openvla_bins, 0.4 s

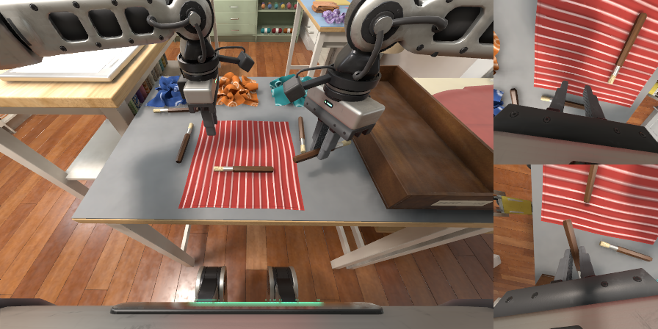R 149 -30 358, 0 66 75, -39 -69 61, 14. L -83 -95 421, 0 61 79, 1 79 -61, 30. Base. Head 0 53. Camera 346, 0 -61 -80

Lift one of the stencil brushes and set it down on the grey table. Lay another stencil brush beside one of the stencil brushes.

79 125 137 119 151 153 16 80 85 158 127 127 126 69 128 128 128 128 128
